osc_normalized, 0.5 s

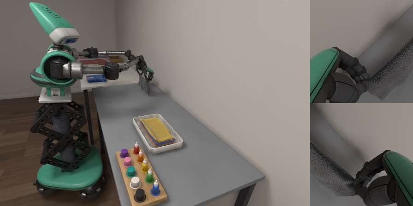R 692 -5 978, 0 -1 -100, 98 20 0, 0, tips 17 44 122, 22 52 123, 6 57 125, -10 43 56, -22 42 51. L 695 208 977, 1 -1 -100, -98 22 -1, 0, tips 16 -45 122, 23 -59 125, 6 -56 124, -10 -43 56, -22 -42 51. Base. Camera 114 -1340 1446, 40 81 -43, 91 -42 5

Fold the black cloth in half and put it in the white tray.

[-0.072, -0.025, 0.161, -0.001, 0.004, -0.006, 1.00, 0.000, 0.000, 0.000, 0.000, 0.000, 0.000, 0.000, 0.000, 0.000, 0.000, 0.000, 0.000, 0.000, 0.000, 0.000, -0.070, -0.021, 0.168, -0.004, 0.007, -0.013, 1.00, 0.000, 0.000, 0.000, 0.000, 0.000, 0.000, 0.000, 0.000, 0.000, 0.000, 0.000, 0.000, 0.000, 0.000, 0.000, 0.000, 0.000, 0.000]
